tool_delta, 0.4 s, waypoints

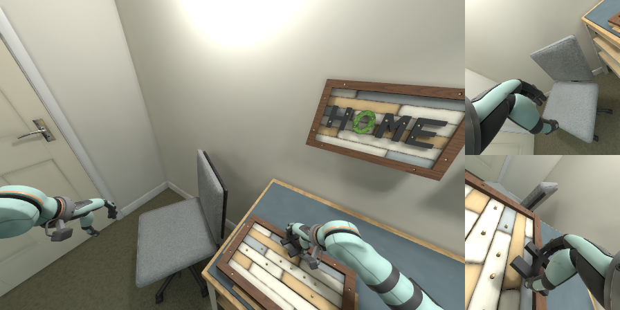R 218 550 294, 1 100 1, -36 0 93, 53, tips 13 7 105, 18 73 105, 3 74 105. L -369 413 277, -1 100 0, -17 0 -98, 41, tips 13 -12 105, 18 -66 105, 3 -66 106. Base. Head 0 27. Camera 621, 0 54 84, 100 0 0

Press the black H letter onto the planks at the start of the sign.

R598540500499501442485t500514499i500492500m500496499 L500500500500500500501i500500500 B500500500 E500500
